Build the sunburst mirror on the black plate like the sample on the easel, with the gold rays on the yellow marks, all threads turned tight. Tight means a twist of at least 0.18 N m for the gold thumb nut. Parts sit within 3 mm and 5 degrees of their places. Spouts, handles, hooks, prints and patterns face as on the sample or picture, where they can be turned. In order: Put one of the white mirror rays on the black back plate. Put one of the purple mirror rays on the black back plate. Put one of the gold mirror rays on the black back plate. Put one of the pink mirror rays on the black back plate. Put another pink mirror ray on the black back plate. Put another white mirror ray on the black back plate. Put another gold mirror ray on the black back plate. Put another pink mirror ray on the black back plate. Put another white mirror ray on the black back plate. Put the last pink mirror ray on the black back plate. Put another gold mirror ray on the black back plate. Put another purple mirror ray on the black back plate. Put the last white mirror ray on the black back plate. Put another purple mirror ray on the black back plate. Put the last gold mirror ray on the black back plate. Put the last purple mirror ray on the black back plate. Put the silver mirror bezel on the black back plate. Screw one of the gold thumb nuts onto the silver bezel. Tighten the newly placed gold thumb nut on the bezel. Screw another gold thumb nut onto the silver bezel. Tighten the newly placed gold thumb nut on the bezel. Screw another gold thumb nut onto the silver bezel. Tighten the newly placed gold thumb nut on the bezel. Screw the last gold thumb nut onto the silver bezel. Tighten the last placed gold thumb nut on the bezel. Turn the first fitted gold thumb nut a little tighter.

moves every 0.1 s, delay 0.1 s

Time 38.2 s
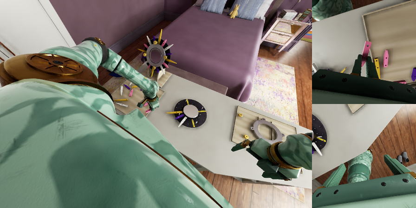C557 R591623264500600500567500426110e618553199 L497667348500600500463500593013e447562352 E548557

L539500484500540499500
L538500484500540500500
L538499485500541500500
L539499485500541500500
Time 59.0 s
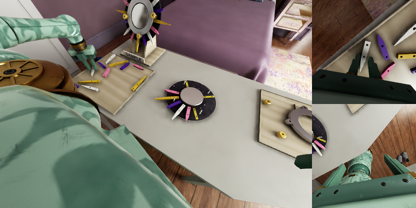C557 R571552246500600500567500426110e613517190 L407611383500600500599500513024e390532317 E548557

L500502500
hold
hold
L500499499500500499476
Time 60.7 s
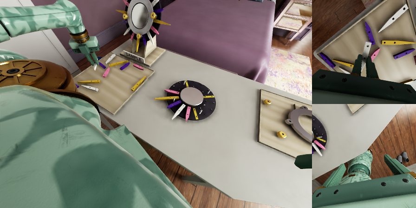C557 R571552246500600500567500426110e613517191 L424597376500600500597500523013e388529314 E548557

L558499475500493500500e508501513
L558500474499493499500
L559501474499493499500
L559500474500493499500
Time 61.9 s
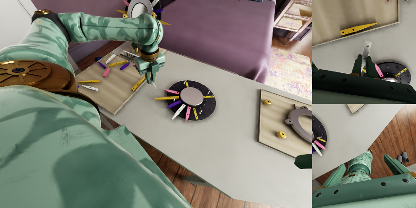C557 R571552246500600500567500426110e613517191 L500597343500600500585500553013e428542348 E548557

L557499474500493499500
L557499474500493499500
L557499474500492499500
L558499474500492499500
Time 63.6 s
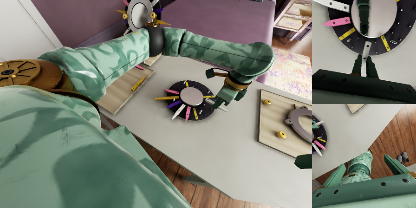C557 R571552246500600500567500426110e613517190 L564601316500600500565500576013e496546341 E548557

L499508499
L499511499
L499512499
L499512500
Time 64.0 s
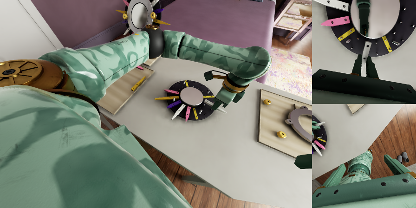C557 R571552246500600500567500426110e613517190 L564605315500600500565500576013e496549341 E548557

L499512500
L500510500
L500507499
L500505500
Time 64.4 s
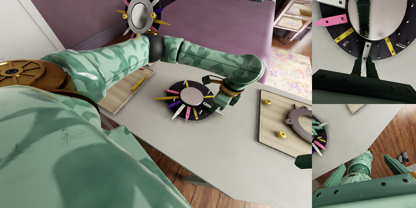C557 R571552246500600500567500426110e613517190 L564610315500600500565500576013e496552340 E548557

L500503500
hold
hold
L499502500500500500511
hold
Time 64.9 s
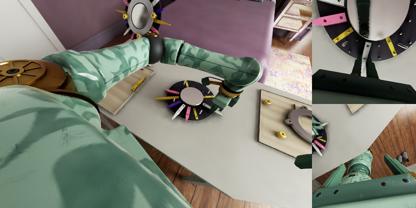C557 R571552246500600500567500426110e613517191 L564610315500600500565500576013e496552340 E548557

hold
hold
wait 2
L500500500
L500495500
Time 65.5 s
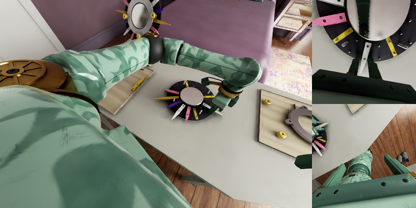C557 R571552246500600500567500426110e613517191 L564611315500600500565500576024e496552340 E548557

L499487500
L496476501500497500500
L491469504500493500500
L479473510500485500500
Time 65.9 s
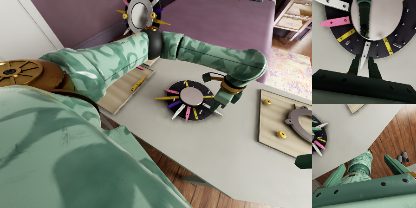C557 R571552246500600500567500426110e613517191 L562602316500600500561500579024e494546342 E548557

L467482515500477500500
L454491521500472500500
L445497526500470501500
L440500528499470501500
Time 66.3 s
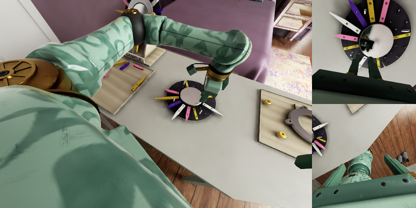C557 R571552246499600500567500426110e613517190 L543597325501600501526499597024e476540351 E548557

L440500529499470501500
L440500529500470501500
L439500528500469501500
L439500528500469501500
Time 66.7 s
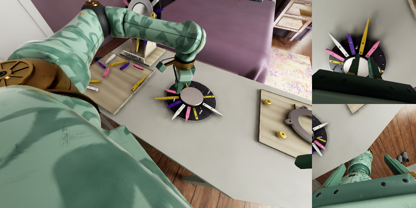C557 R571552246499600500567500426110e613517190 L517597337501600500481500598024e446537353 E548557

L439501528500470501500
L440504528500470501500
L441508528500470501500
L448510525500470501500
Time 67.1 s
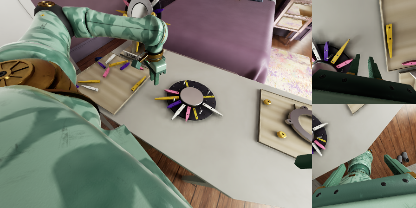C557 R571552246500600500567500426110e613517190 L492599349501600500439501580024e420537345 E548557

L457510520500472501500
L470508513500478501500
L482505508501485501500
L492502503
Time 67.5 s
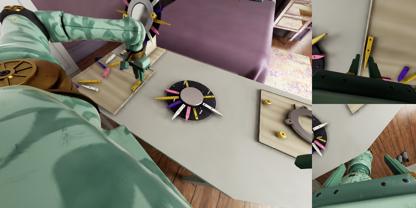C557 R571552246500600500567500426110e613517190 L478602356500600500416500555024e409536338 E548557

L497500501500498500500
hold
hold
L499503498
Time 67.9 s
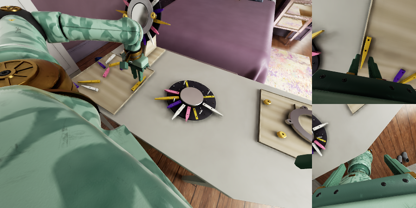C557 R571552246500600500567500426110e613517190 L477602356500600500415501553024e408536337 E548557

L497507497
L496510497
L497513497
L498513498
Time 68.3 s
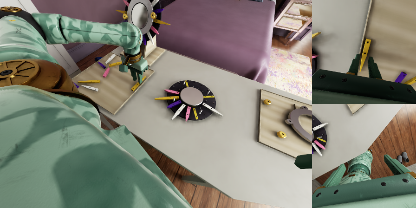C557 R571552246500600500567500426110e613517191 L476607355500600500415500553024e408537337 E548557

L498511499501500501500
L499507499
L500504500500500500500
hold
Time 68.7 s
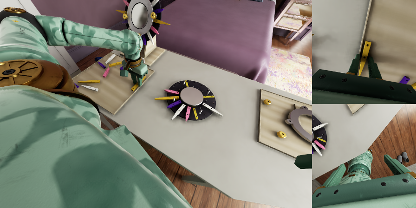C557 R571552246500600500567500426110e613517191 L476611355500600500415499553024e408537338 E548557

hold
hold
L500500499500500500476
hold
hold
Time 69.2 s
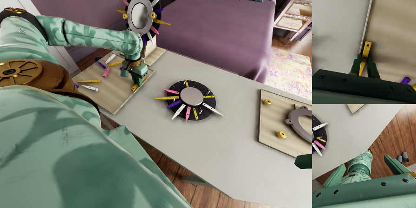C557 R571552246500600500567500426110e613517191 L476611355500600500415500553013e408537338 E548557

hold
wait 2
L499494500
L500486500500501500500
L507476498500503500500
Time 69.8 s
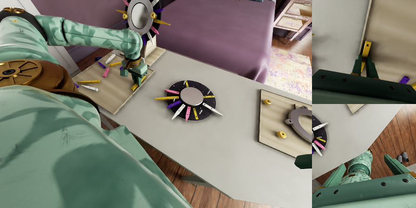C557 R571552246500600500567500426110e613517190 L476608355500600500416500554013e408537337 E548557

L514470496500505500500
L527474494500509500500
L539483491500513500500
L550491489500515500500
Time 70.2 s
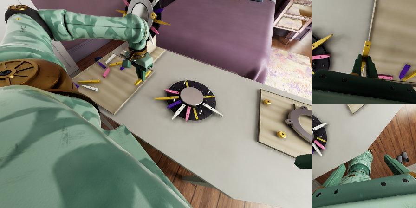C557 R571552246500600500567500426110e613517191 L487598352500600500424499565013e416537343 E548557

L556497488500515500500e554500525
L558500487500515499500
L558500487500514499500
L558500487500514499500
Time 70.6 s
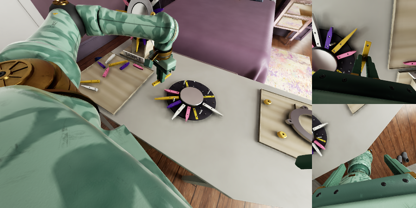C557 R570552246500600500567500426110e613517190 L512597347499600500440499580013e440537352 E548557

L558500487500515499500
L558500486500515499500
L558500487500515499500
L558500487500515499500
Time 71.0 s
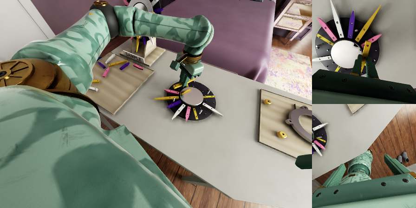C557 R570552246500600500567500426110e613517191 L538597341499600500460499592013e467538353 E548557

L558501487500515499500
L555503488500515499500
L550505489500514499500
L540507491500513499500
